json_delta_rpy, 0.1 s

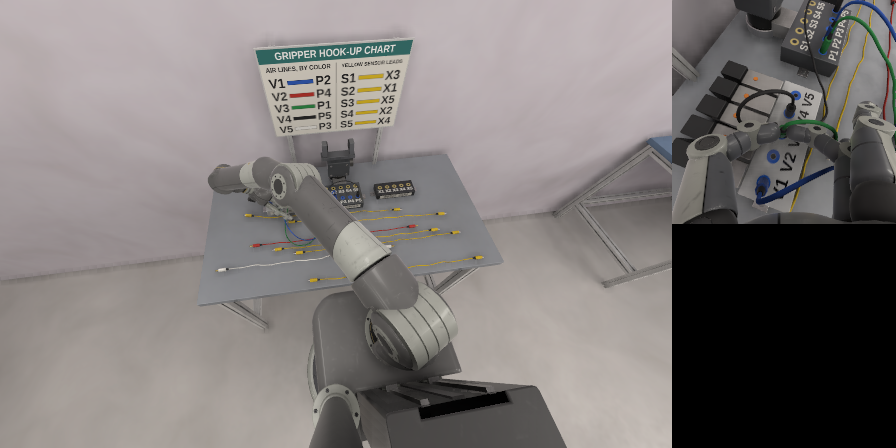R 679 264 914, 18 -66 -73, -95 -30 4, 6, tips 0 -17 157, 30 103 174, 0 13 160, -30 96 176. Base. Camera 8 147 1763, 51 -8 -86, -15 -99 0

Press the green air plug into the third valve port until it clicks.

{"arm": {"position": {"x": 0.0, "y": 0.0, "z": 3.3}, "grip": 0.00}}
